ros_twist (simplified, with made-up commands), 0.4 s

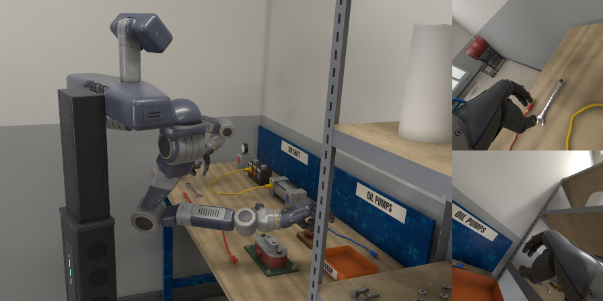R 459 -401 177, 71 -50 -50, 41 -29 87, 26, tips 15 27 124, 24 68 125, 7 68 125, -10 40 66, -21 39 60. L 493 360 104, 0 0 -100, 76 -65 0, 26, tips 15 -26 124, 24 -67 125, 6 -67 125, -10 -40 66, -22 -39 60. Base. Camera -493 -1219 745, 56 78 -28, 82 -57 3

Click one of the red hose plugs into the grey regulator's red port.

right_twist: {linear: {x: -0.002, y: -0.004, z: 0.000}, angular: {x: 0.00, y: 0.00, z: 0.00}}
right_gripper: {position: 0.026}
right_thumb: {thumb_x: 0.000, thumb_y: 0.000, thumb_z: 0.000}
right_index: {index_x: 0.000, index_y: 0.000, index_z: 0.000}
right_middle: {middle_x: 0.000, middle_y: 0.000, middle_z: 0.000}
right_ring: {ring_x: 0.000, ring_y: 0.000, ring_z: 0.000}
right_little: {little_x: 0.000, little_y: 0.000, little_z: 0.000}
left_twist: {linear: {x: -0.002, y: -0.004, z: 0.002}, angular: {x: 0.01, y: 0.00, z: 0.00}}
left_gripper: {position: 0.026}
left_thumb: {thumb_x: 0.000, thumb_y: 0.000, thumb_z: 0.000}
left_index: {index_x: 0.000, index_y: 0.000, index_z: 0.000}
left_middle: {middle_x: 0.000, middle_y: 0.000, middle_z: 0.000}
left_ring: {ring_x: 0.000, ring_y: 0.000, ring_z: 0.000}
left_little: {little_x: 0.000, little_y: 0.000, little_z: 0.000}
cmd_vel: {linear: {x: -0.089, y: -0.111}, angular: {z: 0.239}}
